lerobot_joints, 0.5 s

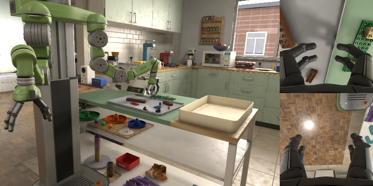R joints 36 -39 90 66 108 162 -18, 353 -394 114, 0 0 -100, 0 100 0, 126, tips 18 -74 147, 18 74 147, -18 74 147, -18 -74 147. L joints 67 0 50 62 119 147 -30, 252 615 48, -3 2 -100, -11 99 2, 47, tips 18 32 130, 18 -32 131, -18 -32 131, -18 32 131. Torso joints 678. Base. Camera 1162 -743 407, -59 78 -21, 79 61 3
{"right_j1.pos": 35.9, "right_j2.pos": -38.8, "right_j3.pos": 90.3, "right_j4.pos": 65.9, "right_j5.pos": 107.9, "right_j6.pos": 161.5, "right_j7.pos": -17.9, "right_grip.pos": 100, "right_thumb_x.pos": 18.4, "right_thumb_y.pos": -73.8, "right_thumb_z.pos": 146.7, "right_index_x.pos": 18.4, "right_index_y.pos": 73.6, "right_index_z.pos": 146.7, "right_middle_x.pos": -18.4, "right_middle_y.pos": 73.6, "right_middle_z.pos": 146.7, "right_ring_x.pos": -18.4, "right_ring_y.pos": -73.6, "right_ring_z.pos": 146.7, "left_j1.pos": 66.7, "left_j2.pos": 0.3, "left_j3.pos": 50.3, "left_j4.pos": 61.8, "left_j5.pos": 119.1, "left_j6.pos": 146.6, "left_j7.pos": -29.9, "left_grip.pos": 38, "left_thumb_x.pos": 18.4, "left_thumb_y.pos": 31.7, "left_thumb_z.pos": 130.3, "left_index_x.pos": 18.4, "left_index_y.pos": -31.7, "left_index_z.pos": 130.6, "left_middle_x.pos": -18.4, "left_middle_y.pos": -31.5, "left_middle_z.pos": 130.7, "left_ring_x.pos": -18.4, "left_ring_y.pos": 31.6, "left_ring_z.pos": 130.8, "t1.pos": 677.9, "forward.pos": 0.0, "left.pos": 0.0, "turn_left.pos": 0.0}

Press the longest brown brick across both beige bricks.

{"right_j1.pos": 35.9, "right_j2.pos": -38.8, "right_j3.pos": 90.3, "right_j4.pos": 65.9, "right_j5.pos": 108.0, "right_j6.pos": 161.6, "right_j7.pos": -17.9, "right_grip.pos": 100, "right_thumb_x.pos": 18.4, "right_thumb_y.pos": -73.8, "right_thumb_z.pos": 146.7, "right_index_x.pos": 18.4, "right_index_y.pos": 73.6, "right_index_z.pos": 146.7, "right_middle_x.pos": -18.4, "right_middle_y.pos": 73.6, "right_middle_z.pos": 146.7, "right_ring_x.pos": -18.4, "right_ring_y.pos": -73.6, "right_ring_z.pos": 146.7, "left_j1.pos": 66.9, "left_j2.pos": -29.8, "left_j3.pos": 63.6, "left_j4.pos": 81.6, "left_j5.pos": 113.3, "left_j6.pos": 155.3, "left_j7.pos": -32.2, "left_grip.pos": 38, "left_thumb_x.pos": 18.4, "left_thumb_y.pos": 31.7, "left_thumb_z.pos": 130.3, "left_index_x.pos": 18.4, "left_index_y.pos": -31.9, "left_index_z.pos": 130.6, "left_middle_x.pos": -18.4, "left_middle_y.pos": -31.8, "left_middle_z.pos": 130.8, "left_ring_x.pos": -18.4, "left_ring_y.pos": 32.0, "left_ring_z.pos": 130.8, "t1.pos": 677.9, "forward.pos": 0.0, "left.pos": -0.2, "turn_left.pos": 0.0}
